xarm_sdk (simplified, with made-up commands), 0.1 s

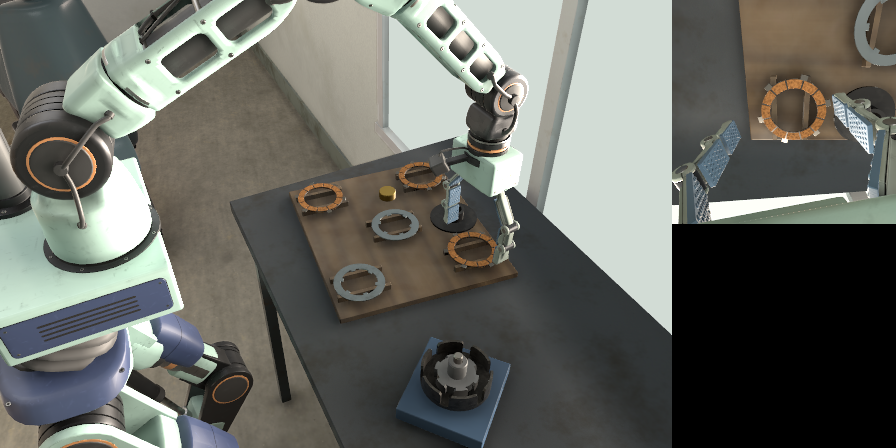R 595 -45 74, -2 0 -100, -15 99 0, 113. Base. Camera 94 -702 800, 27 71 -65, 92 -39 -5
arm.set_servo_cartesian([595.2, -45.1, 73.8, 179.8, -0.8, -171.3])
arm.set_gripper_position(695)
base.move(0.0, 0.0, 0.0)

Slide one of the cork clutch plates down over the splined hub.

arm.set_servo_cartesian([604.9, -32.2, 59.8, 179.8, -0.5, -171.4])
base.move(-0.1, 0.0, 0.0)
